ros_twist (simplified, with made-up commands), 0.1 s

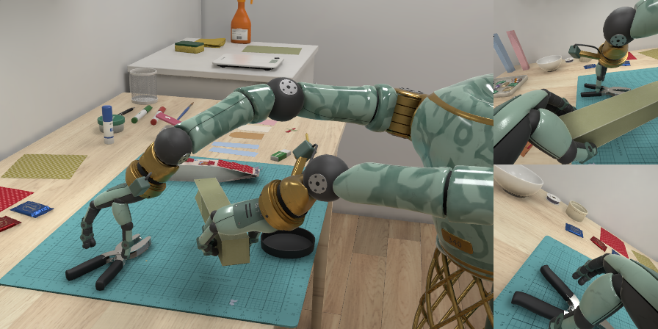R 594 -292 43, 19 12 -97, 53 -85 0, 61, tips 13 3 105, 17 76 106, 3 76 105. L 477 -106 105, -20 -54 -82, -94 34 0, 34, tips 13 -14 104, 17 -61 105, 3 -61 105. Camera 862 565 517, -49 -80 -36, -86 52 2

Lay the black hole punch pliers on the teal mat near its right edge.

right_twist: {linear: {x: 0.002, y: -0.003, z: -0.064}, angular: {x: 0.00, y: 0.00, z: 0.00}}
right_gripper: {position: 0.061}
right_thumb: {thumb_x: 0.000, thumb_y: 0.000, thumb_z: 0.000}
right_index: {index_x: 0.000, index_y: 0.000, index_z: 0.000}
right_middle: {middle_x: 0.000, middle_y: 0.000, middle_z: 0.000}
left_twist: {linear: {x: 0.000, y: 0.000, z: 0.000}, angular: {x: 0.00, y: 0.00, z: 0.00}}
left_gripper: {position: 0.019}
left_thumb: {thumb_x: 0.000, thumb_y: 0.000, thumb_z: 0.000}
left_index: {index_x: 0.000, index_y: 0.000, index_z: 0.000}
left_middle: {middle_x: 0.000, middle_y: 0.000, middle_z: 0.000}
